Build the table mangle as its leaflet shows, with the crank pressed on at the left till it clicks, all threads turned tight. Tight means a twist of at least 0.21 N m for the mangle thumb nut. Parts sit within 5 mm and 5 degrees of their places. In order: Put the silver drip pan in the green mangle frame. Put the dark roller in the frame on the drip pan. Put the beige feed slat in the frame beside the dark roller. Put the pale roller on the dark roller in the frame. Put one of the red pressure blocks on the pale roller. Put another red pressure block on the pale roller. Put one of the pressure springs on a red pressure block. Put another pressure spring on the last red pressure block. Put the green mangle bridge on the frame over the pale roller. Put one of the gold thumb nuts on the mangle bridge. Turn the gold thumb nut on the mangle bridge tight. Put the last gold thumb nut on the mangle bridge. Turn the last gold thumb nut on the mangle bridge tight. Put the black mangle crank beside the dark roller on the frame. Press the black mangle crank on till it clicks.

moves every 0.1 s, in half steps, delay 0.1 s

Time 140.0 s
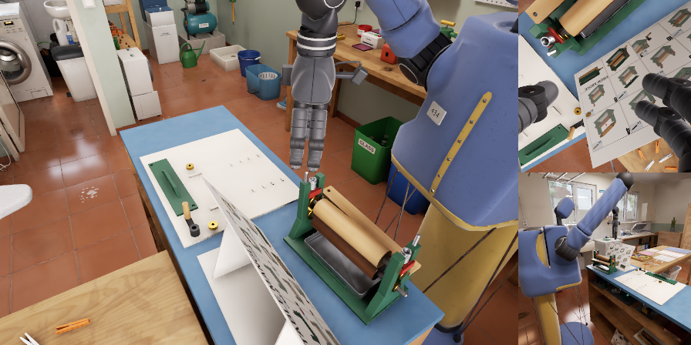C538 R520585381501600500484500401077t500443677i515545678m485542678e534480489

R421520564500520502500t500511500i500488500m500488500e481514550
R419522565500522502500t500512500i500487500m500488500e475522549
R419526567500522502500t500512500i500487500m500494500e476526547
R421526564500522502500t500512500i500494500m500495500e475526543
R423528564500520502500t500512500i500495500m500496500e476528539
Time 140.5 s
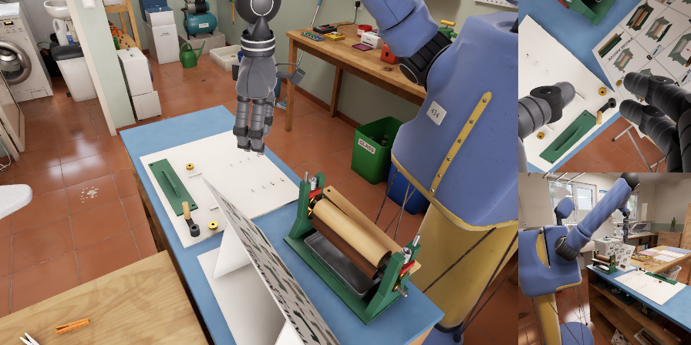C538 R498591399501600500465500406043t500461677i515526679m485526678e531483503

R422528562500520502500t500512500e476528537
R423532564500520502500t500501499i500496499e475530535
R423532564502522501500t500503499i500495499m500495499e475530533
R423536564502522501500t500501500i500499500m500499500e474534529
R422536562500520502500t500506499i500498499m500497499e476534528
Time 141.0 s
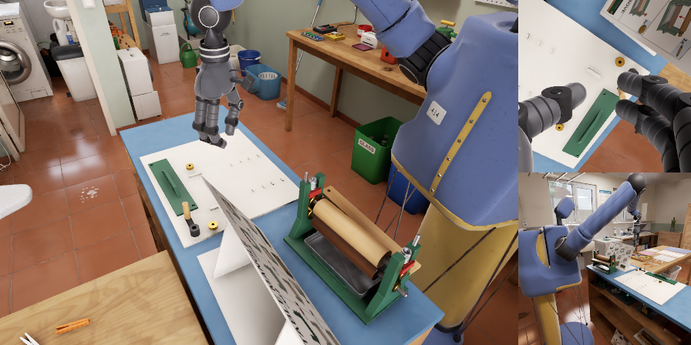C538 R476600416501600500448500415027t500471676i515521678m485521678e525491513

R424538561500518502500t500508498i500496498m500496498
R424538561500518502500t500500501i500502500m500501500
R424540559500520502500t500501500i500500501m500500501
R424540559500520502500t500499501i500504501m500504501
R424542561501518504500
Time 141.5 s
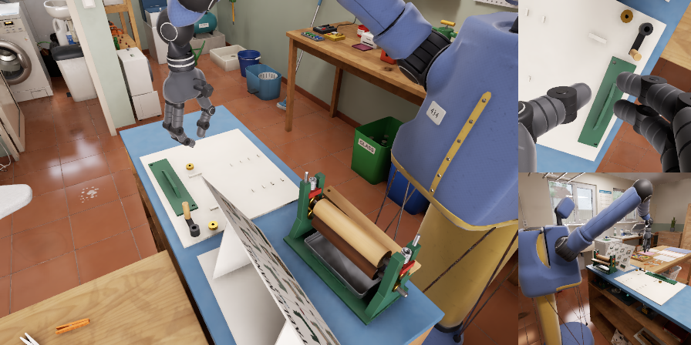C538 R455611433501600500433501425022t500476676i515521678m485520678e518500521

R426544561501516504500t500500501m500502500
R430550558500516502500
R433556553500516502500
R438566550500516502500
R445576544500518502500e468556504
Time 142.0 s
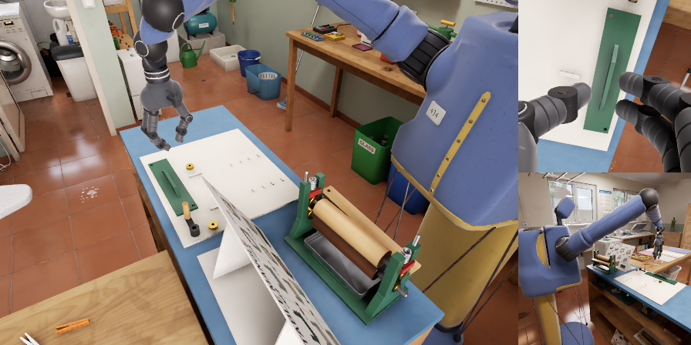C538 R435625449501600500423500436024t500476677i515523678m485522678e511512526

R458586533500518502500e468558504
R472590521501518504500e466566504
R488582511501512504500e470568511
R499564502500506502500
R503532497
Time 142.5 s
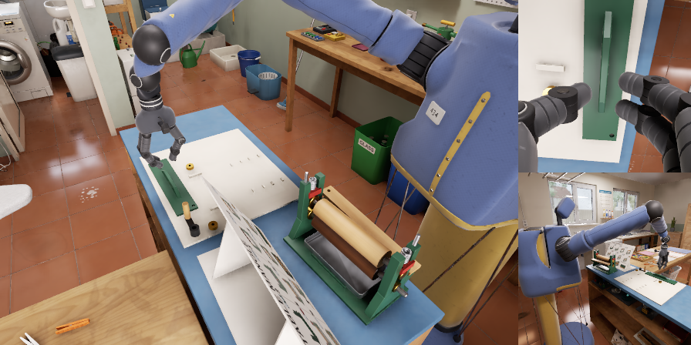C538 R426648456500600501415501448024t500476677i515523678m485522678e504526528

R503508497
hold
hold
hold
hold
R501496498
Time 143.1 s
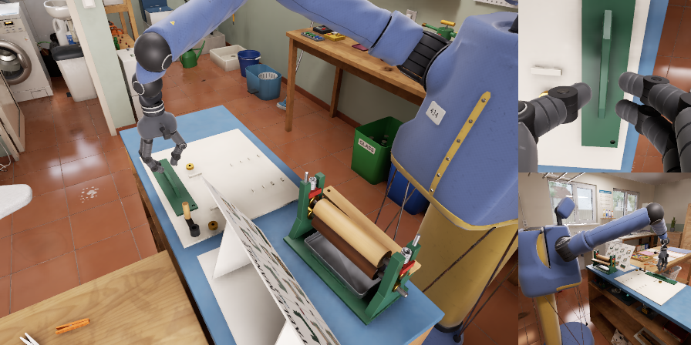C538 R426651456500600501415500448024t500476677i515523678m485522678e502530528

hold
hold
hold
R504516499
R506536499e486542510
R506548501498500500500e479560513
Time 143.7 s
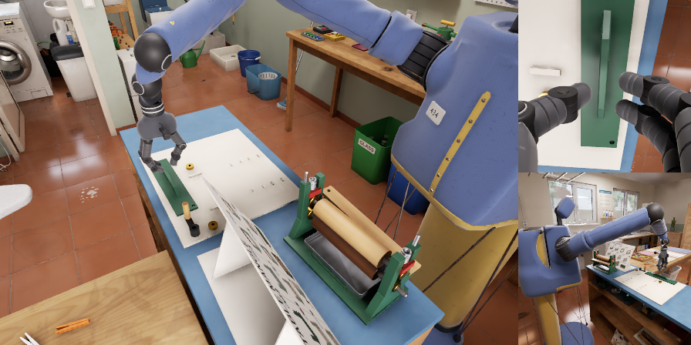C538 R426652456500600501415500448024t500476677i515523678m485522678e502530528

R504548501e482554512
R502542500
R503536497
R503526497
R504518499
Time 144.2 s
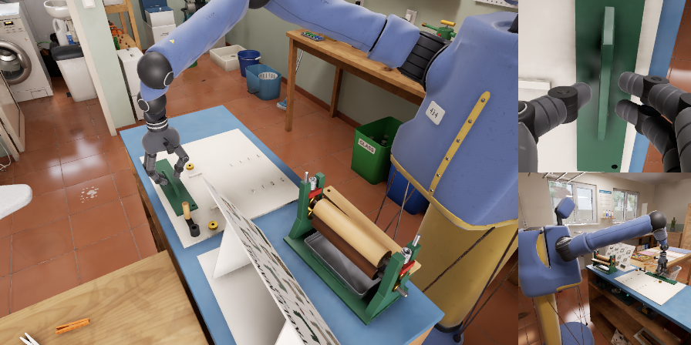C538 R427664456500600500415500448024t500476677i515523678m485522678e499541531

R502508500
hold
hold
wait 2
Rt500505500i500497500m500496500
Ri500496500
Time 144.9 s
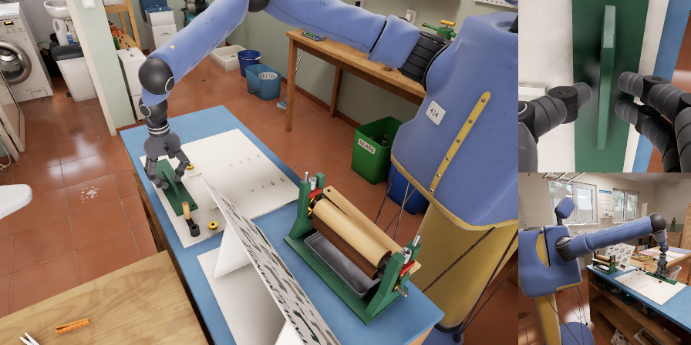C538 R427667456500600500415500448024t500476677i515523678m485522678e498543531

Rt500506500m500496500
Rt500506500i500496500m500496500
Rt500505500i500496500m500496500
Rt500506499i500496500m500496500
Rt500500499i500496500m500495500
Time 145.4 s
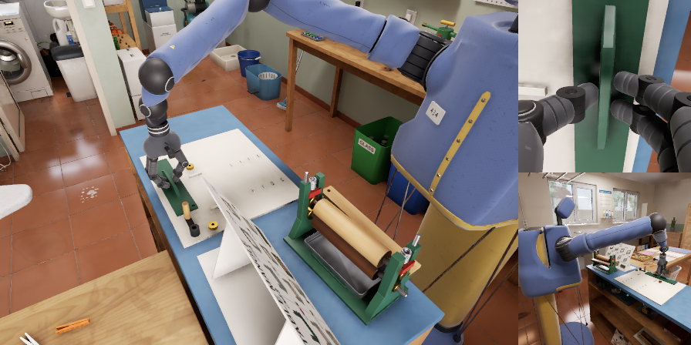C538 R427667456500600500415500448012t500483677i515518678m485517678e498543531

Ri500496500m500501500
Rt500506498i500498499m500497499
Rt500515495i500493497m500492497
Rt500522491i500488495m500485494
Rt500522490i500486494m500484493
R501494498i500485494
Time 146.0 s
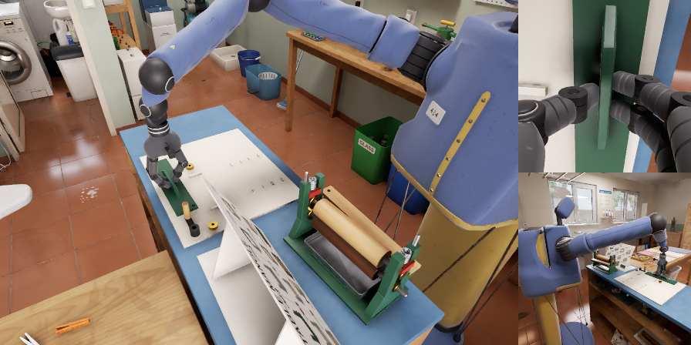C538 R427667456500600500415500448006t500486676i515515678m485515678e498543531

R501478498m500484493
R501458498500498500500
R503430497500494500500e511464495
R508408498500488500500
R513396495500476502500
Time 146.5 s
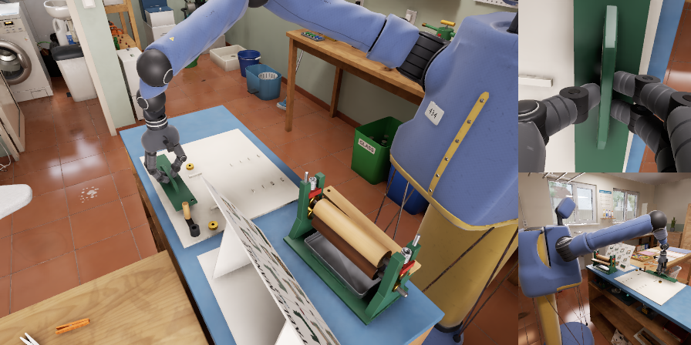C538 R427662456500600500416500446006t500486676i515515678m485515678e500539532

R523406492502466500500
R533420490502462500500e519452493
R540434488502462500500e518458498
R550438486500462500500e519460502
R558442484500462500500e519462504
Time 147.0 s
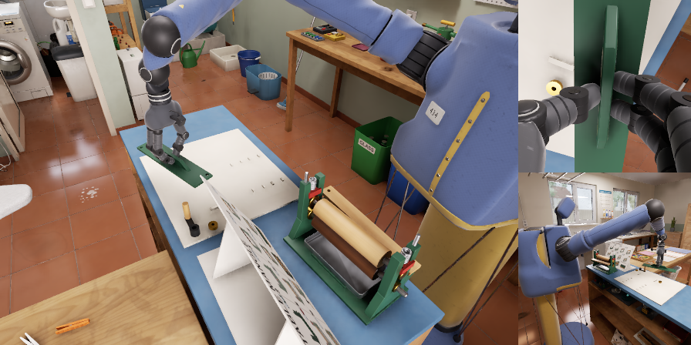C538 R434640454499600500437499422006t500486676i515515678m485515678e505525533

R566448482502462500500e520466506
R571452479501460498500e520468506
R576456475500460498500e520468506
R581458477500462500500e520468507
R581464477500462500500e518472506
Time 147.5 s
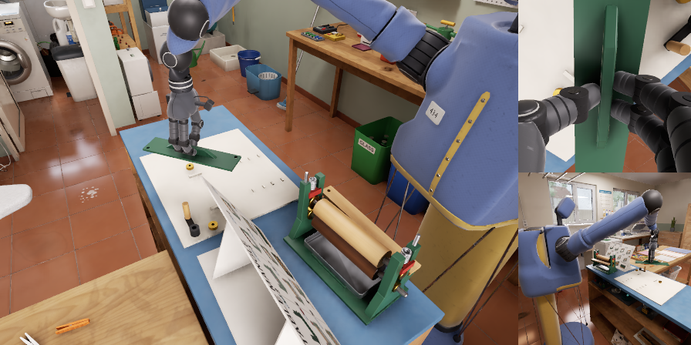C538 R452630449499600500468500405006t500486676i515515678m485515678e512515536

R577468477500462498500i500484493e517476502
R571470479501462498500e514478499
R567470478501462498500e514478499
R566470476500460500500e514478497
R566470474500460500500e516478496
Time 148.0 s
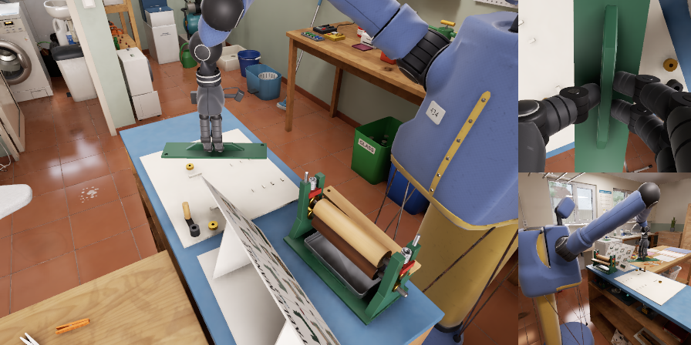C538 R470624443500600500503500400006t500486676i515515678m485515678e517508538

R566470474500462498500e515478492
R564472474500462498500e514478490
R561470473500462498500e512478491
R561472471500462500500e511480487
R558470470500462500500e511480485
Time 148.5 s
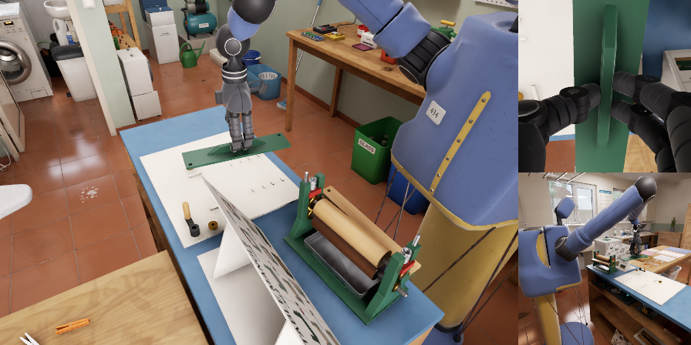C538 R487619437500600500538500407006t500486676i515515678m485515678e521501537

R558472470500460498500e512480483
R558470468500460498500e512480481
R558472466500462500500e511480479
R555470464500462500500e511478477
R557472464500462498500e513478476
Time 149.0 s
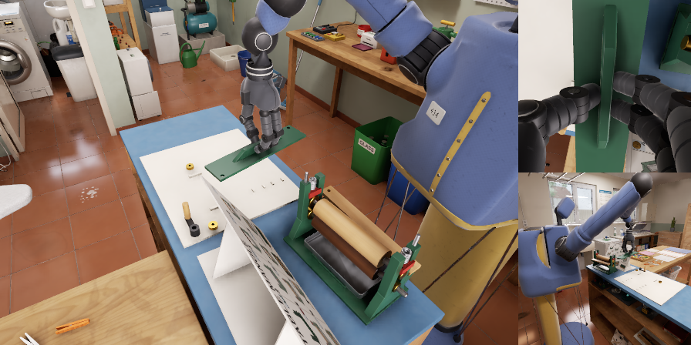C538 R501614428499600500568501427006t500486676i515515678m485515678e525495532

R555470462500462498500e512480474
R554470460500462500500e511480471
R554470458500460500500e511480471
R555470456500460498500e514478466
R555472454500462498500e514478464
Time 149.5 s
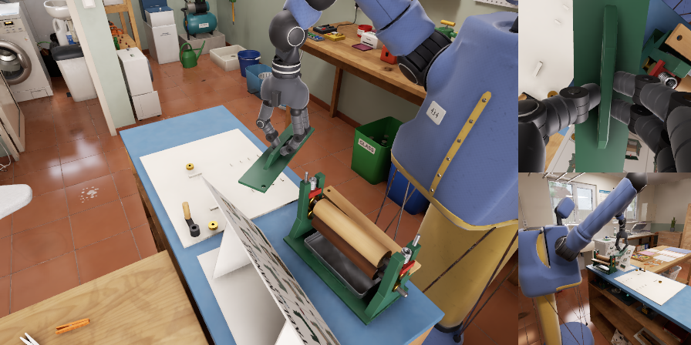C538 R515608418499600501589501455006t500486676i515515678m485515678e528488524

R552470452500462500500e513478462
R552470451500462500500e513480460
R553470448500462498500e515480459
R553470448500462498500e516480457
R555468446500462498500e518480457
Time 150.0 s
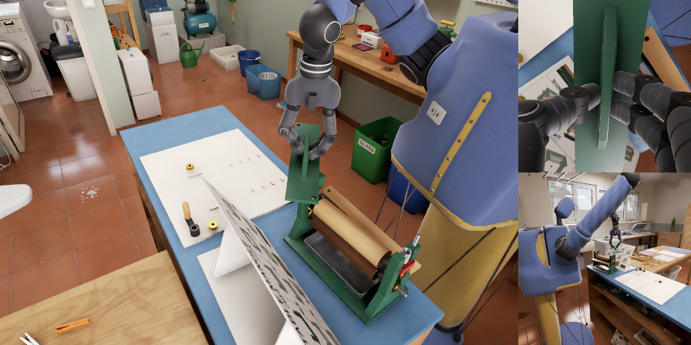C538 R527604407499600501599501486006t500486676i515515678m485515678e533482512

R556468443500460500500e520480454
R558468441500460500500e523478449
R561470436500462498500e524478445
R564472433500462498500e523482443
R561484438500462498500e519488444
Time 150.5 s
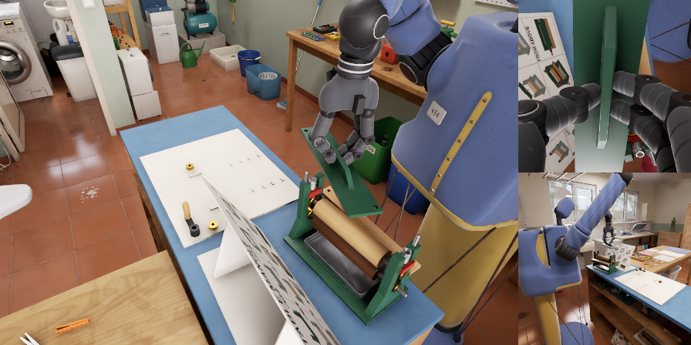C538 R543597390500600501597500525006t500486676i515515678m485515678e539476498

R553498448500462500500e513494450
R536516463498462500500e502502456
R523532474498464499500e492510465
R513544487500476498500t500519491i500483492m500483493e483518473
R505546497500490498500e478522478
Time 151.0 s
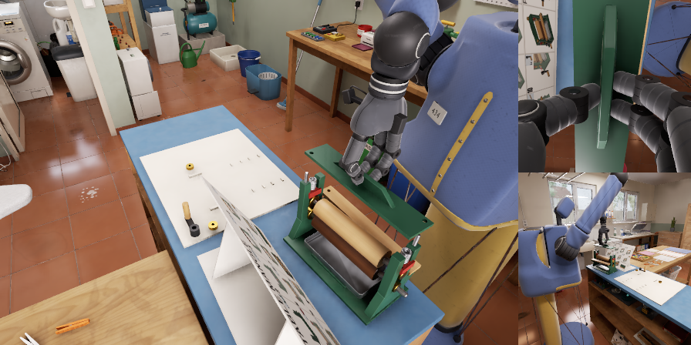C538 R554603379499600501583500555006t500486676i515515678m485515678e542474484

R504526501e484516492
R504502499498500500500e494506501
Re499502502
hold
R501490498
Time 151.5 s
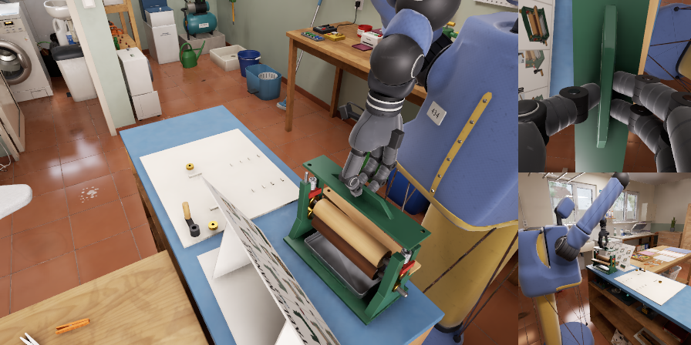C538 R554609379500600500582500557006t500486677i515515678m485515678e539477481

R495494497499500496500
R493496498499500494500
R496496499499500494500
hold
hold
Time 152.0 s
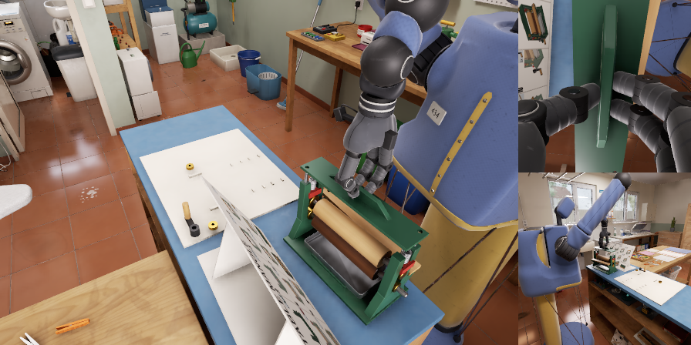C538 R552610379503600499582498557006t500486677i515515678m485515678e536479482

hold
hold
hold
R501494498
R501500498
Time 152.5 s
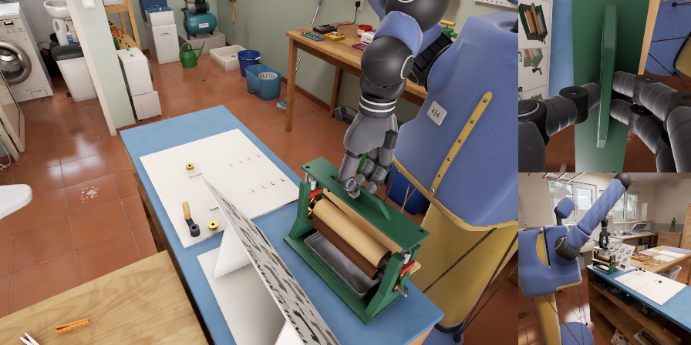C538 R553610379503600500582498557006t500486677i515515678m485515678e536480482

R503502497502500501500
R504502499
R504502499e499504494
R502504500e495506497
R501504498e495506495
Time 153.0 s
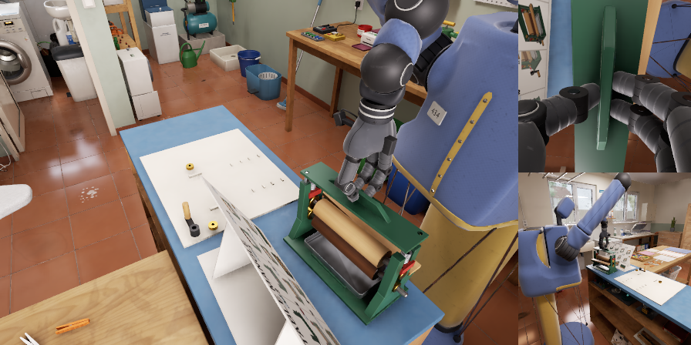C538 R553612379503600501582497557006t500486677i515515678m485515678e535480480

R503504497e495506495
R503502497e497504497
R504502499e496504499
R502500500e496504499
R502502500e495506497
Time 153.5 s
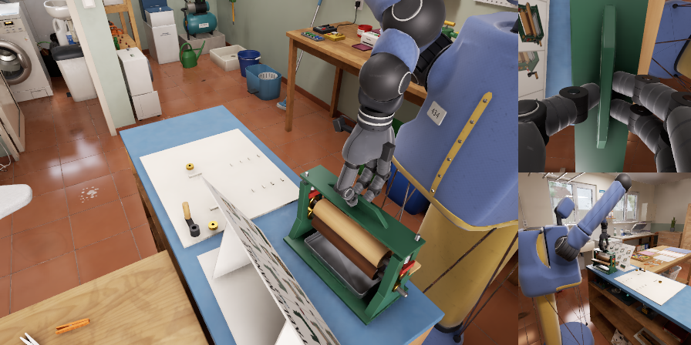C538 R553615379503600501582497557006t500486677i515514677m485515678e534482479

R501502498e495506497
R503502497e495506497
R503502497e496506499
R504500499e496506499
Re496504501
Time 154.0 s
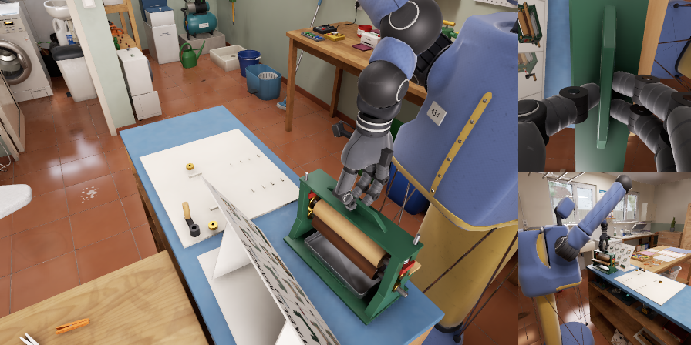C538 R553619379503600501582497557006t500486677i515514677m485515678e533483478

Re498500500
hold
hold
R502500500t500511495i500491496m500491496
R502498500t500501500i500499500m500499500
R502496500t500499500i500501500m500501500
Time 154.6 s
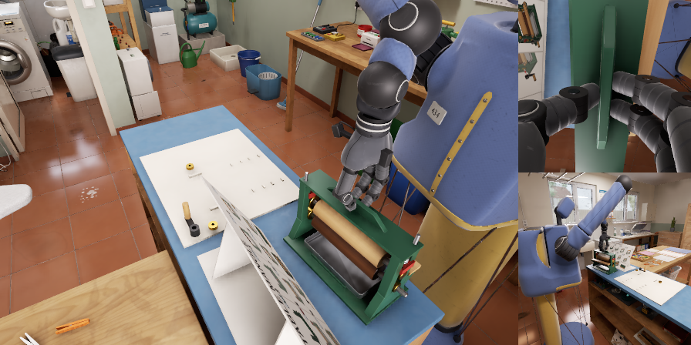C538 R553619379503600500582498557006t500486677i515514677m485514678e532484477

R501492498t500498500i500503500m500503500e505496503
R503476497t500497500i500504500m500504500e513490509
R502456500500498500500t500492500i500507500m500507500e517482519
R489436505500494500500t500489499i500510500m500509499e522474534
R470422511500490500500i500507500e527468543
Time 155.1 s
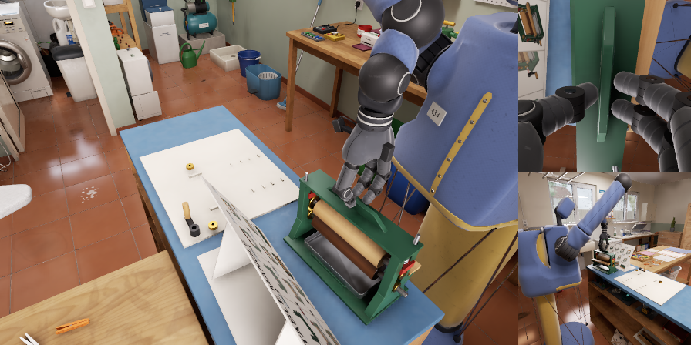C538 R552614379503600500582498558016t500481677i515519678m485519678e535481480

R443432520500488500500m500504500e521476546
R420448525500488500500e515484546
R407468531500488500500e507492537
R403476532500488502500
R401482532500488502500
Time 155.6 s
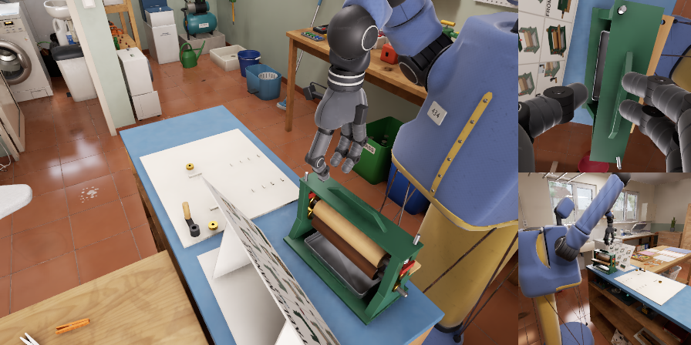C538 R536599385503600500575498566032t500472676i515526678m485527678e540475492

R403484534500488502500
R401484534500488502500e502500516
R401488534501488504500e504498507
R403492532501486504500e499502502
R403498532500484502500e492506500
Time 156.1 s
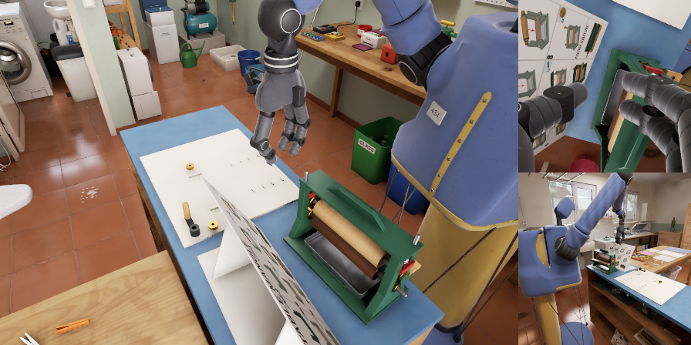C538 R508596394503600500568498574032t500472676i515526678m485526678e540475498

R401508532500484502500e483514498
R403516534501484504500e460534505
R407530533501482504500e439554513
R414546529501480504500e437562511
R429568523501480504500e432570510
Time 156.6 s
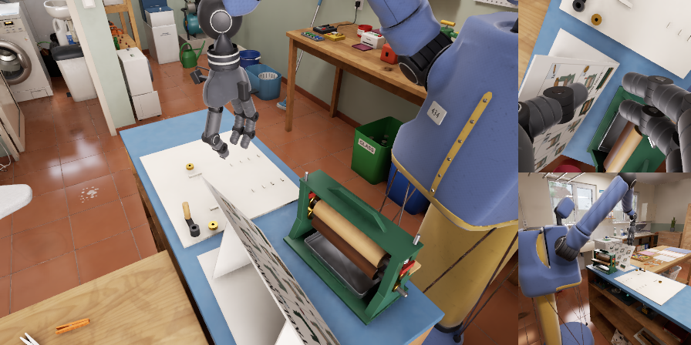C538 R482599403502600500556499583032t500472676i515526678m485526678e532482500

R446584517501480504500e432574510
R465594510500484502500
R479602505500486502500e441574504
R488604503499488502500e438584509
R494606501499490502500e446578505
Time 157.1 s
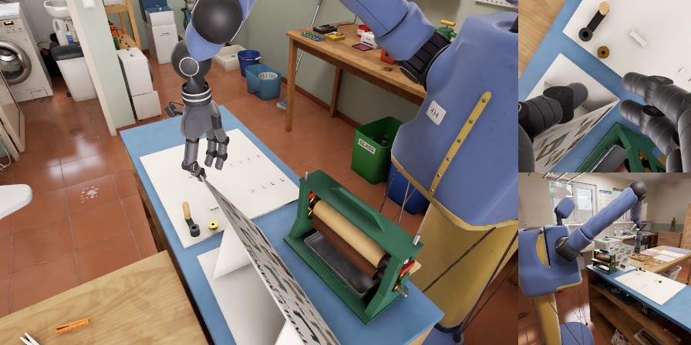C538 R468622408501600500541499591032t500472676i515526678m485526678e517499502

R498606500499490502500
R501600498500492502500
R503584497500494502500
R505562497e473552498
R504532499499498502500e481538507
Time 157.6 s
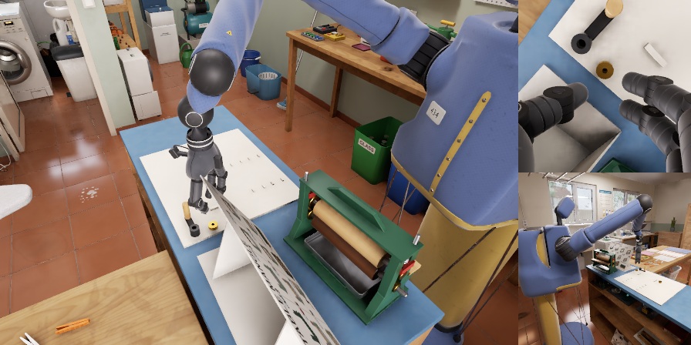C538 R466649408500600500534499594032t500472676i515526678m485526678e506516501

hold
R504496499
hold
hold
hold
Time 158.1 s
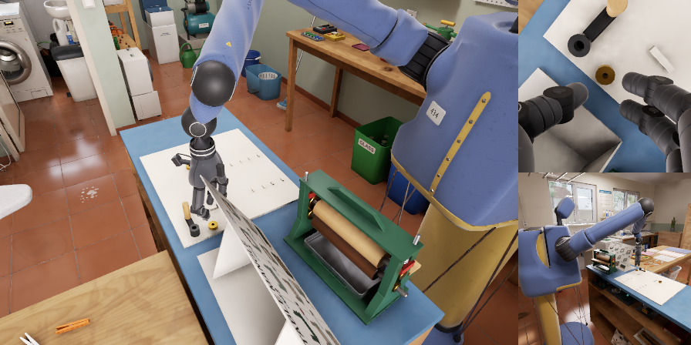C538 R467653409500600500533500594032t500472676i515526678m485526678e504520502

R501518498
R501536498500502500500
R503548495
R503546495
R503544497500500500500
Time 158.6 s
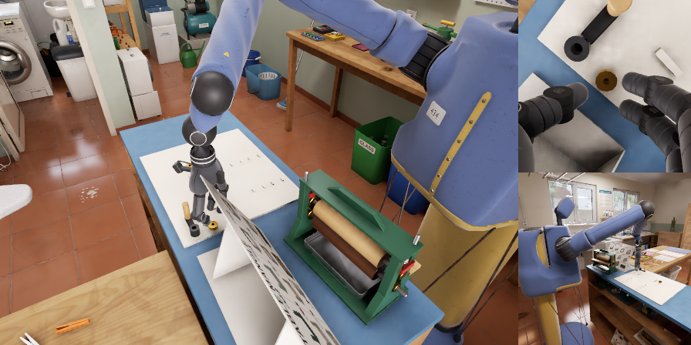C538 R466660408500600500534500594032t500472676i515526678m485526678e502524501

R502536500
R502528500
R502520500e488530501
Re490524502
R504502499
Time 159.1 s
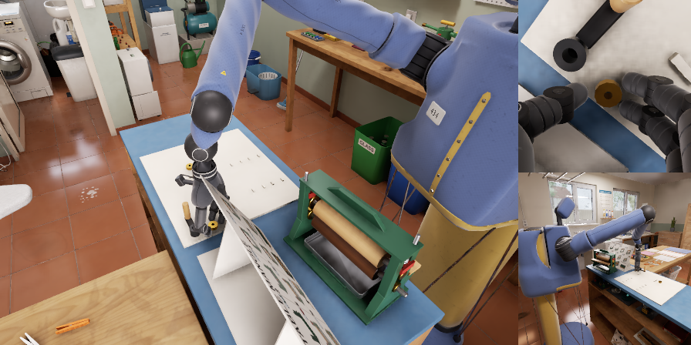C538 R466669408500600500534500594032t500472676i515526678m485526678e499531500

hold
Rt500500501
Rt500503500i500496500m500496500
Rt500504500m500495500
Rt500505500i500496500
Ri500496500m500495500
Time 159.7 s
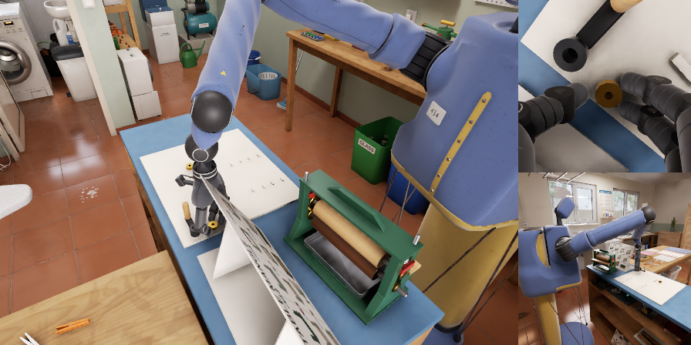C538 R466669408500600500534500594028t500473676i515524678m485524678e498532500

Rt500504500i500496500m500495500
Rt500505500i500496500m500495500
R502502501i500496500m500495500
Rt500499500i500495500m500499500
Rt500504498i500497499m500497499
Rt500512496i500493497m500492497
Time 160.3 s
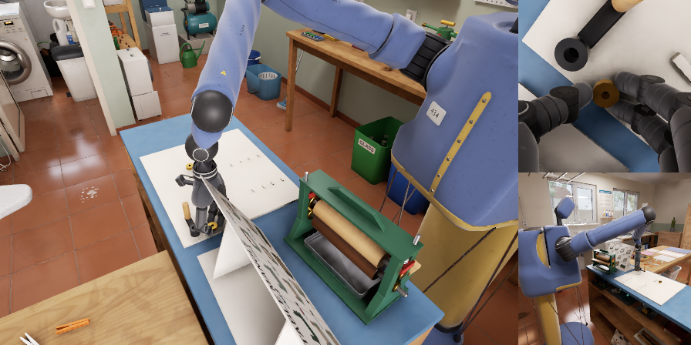C538 R466669408500600499534501594019t500477677i515519678m485518678e498532501

Rt500520493i500489495m500487495
Rt500520493i500487495m500486495
R504498499i500486495
R504484499t500518493m500485495
R502462500m500485494
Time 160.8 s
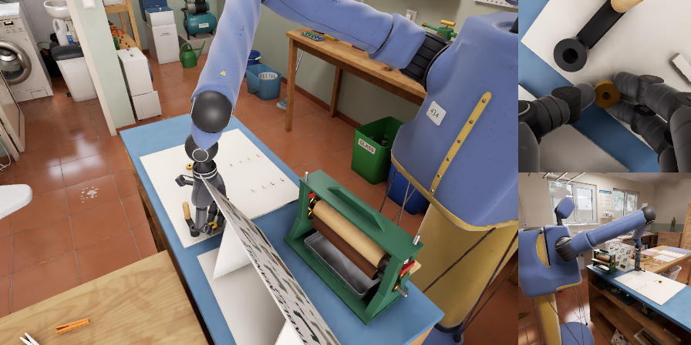C538 R466669408500600500534500594015t500479676i515518678m485518678e498532500

R502432500
R504410499
R504394499
R504386499e530440505
R502384500e533436500
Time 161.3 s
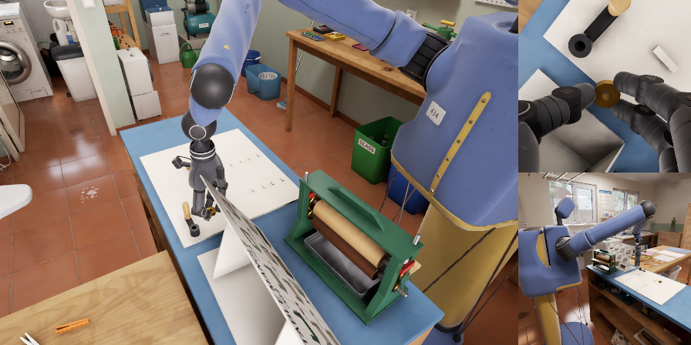C538 R467652408500600499534501594015t500480676i515518678m485518678e503522504

R501382498
R503382497
R505382497
R511384495502498500500
R520386489502494500500e542442486
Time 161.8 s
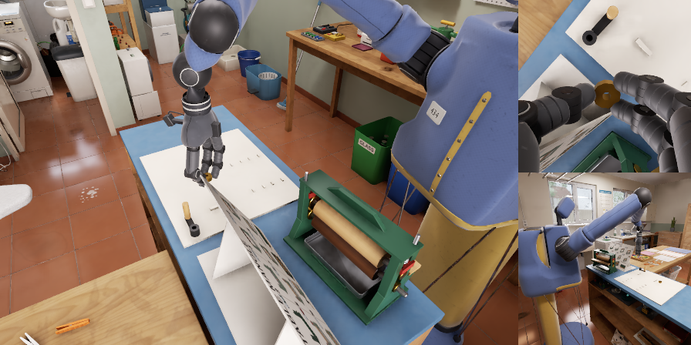C538 R467621408500600499534501594015t500480676i515518678m485518678e512505506

R537392481502478500500e549438480
R552402475502460500500e550440478
R566418468502450500500e546446477
R576432463501446498500e542452478
R585452459501446498500e536460479
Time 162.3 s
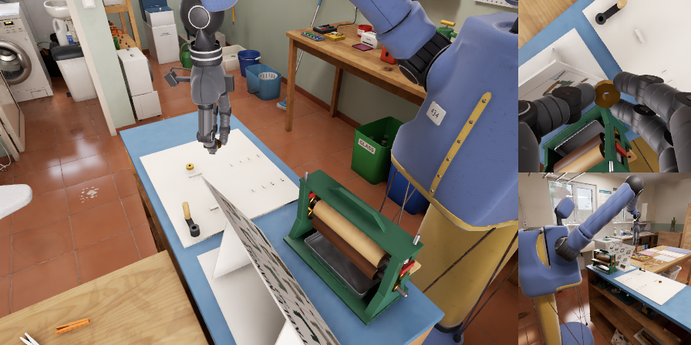C538 R477595403499600500509500600015t500480676i515518678m485518678e525489503

R592468455501446498500e532468478
R600478453500446500500e530472478
R603486451500446500500e527476477
R603488451500448498500e525478474
R603490451501446498500
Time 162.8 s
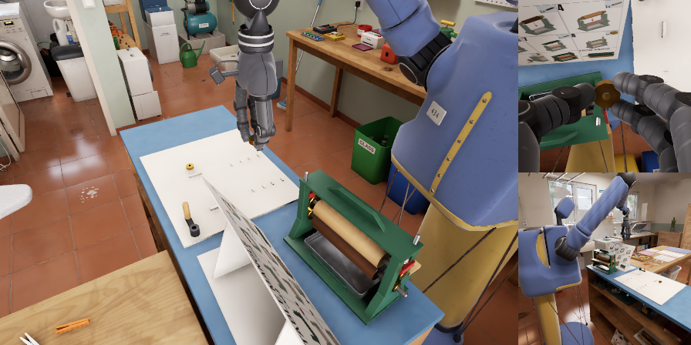C538 R501587392499600500461499592015t500480676i515518678m485518678e535479497

R601488451501446498500
R601490451500446498500
R600490453500446498500
R600490453500446498500
R601490451500448498500
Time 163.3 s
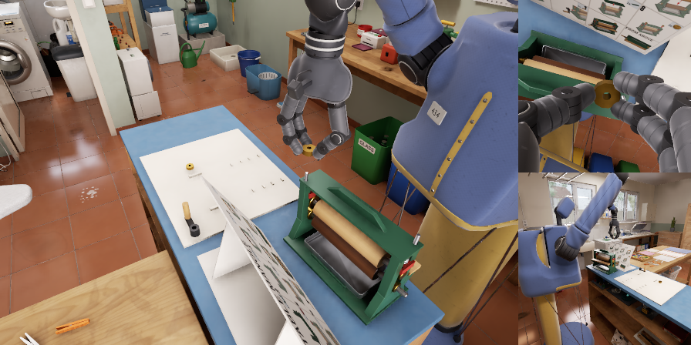C538 R525585380499600501425499566015t500480676i515518678m485518678e544473488

R603490449500448498500e532482461
R603490449500448498500e535482459
R603492451500450498500e533486457
R605500450500450498500e530490454
R600510453500450498500e527494450
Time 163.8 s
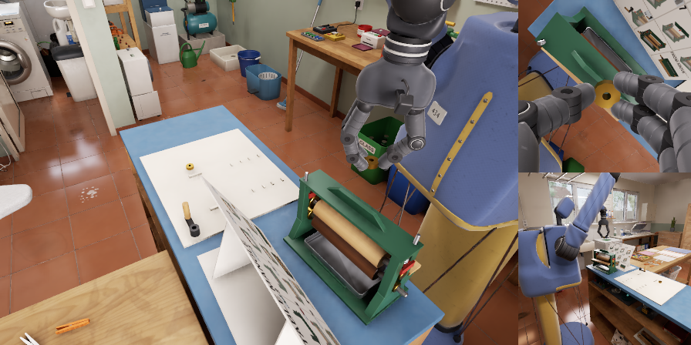C538 R554582367499600501402498519015t500480676i515518678m485518678e554467477

R590526456501448496500e518500448
R577542461499448496500
R559564471500448498500
R539578482500452498500
R520578491500468498500
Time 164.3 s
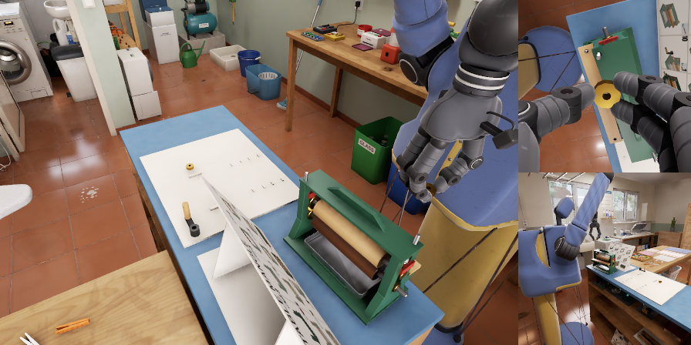C538 R576591356499600501404499472015t500480676i515518678m485518678e560467463

R507564496498484499500
R502534500
R502510501
hold
hold
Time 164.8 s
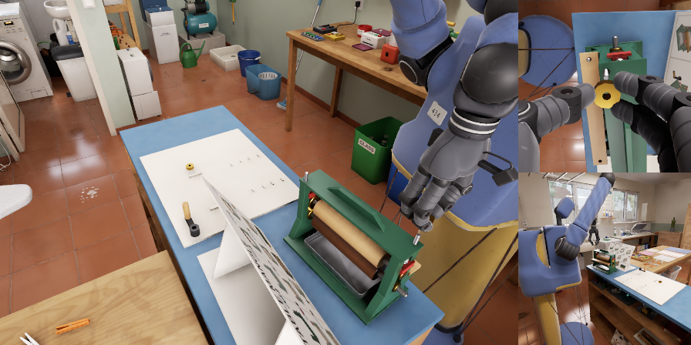C538 R578605355500600500410500457015t500480676i515518678m485518678e556471456

R501500498
R501504498
R501508498
R504510499
R504510499
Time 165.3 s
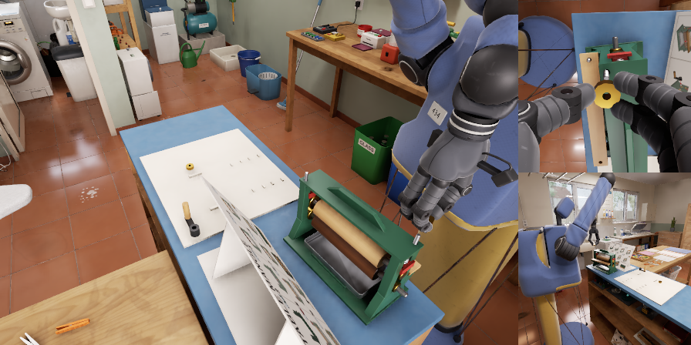C538 R578606355500600500410500457015t500480676i515518678m485518678e556472456

R504510499
R504510499
R504510499
R503510497
R503510497
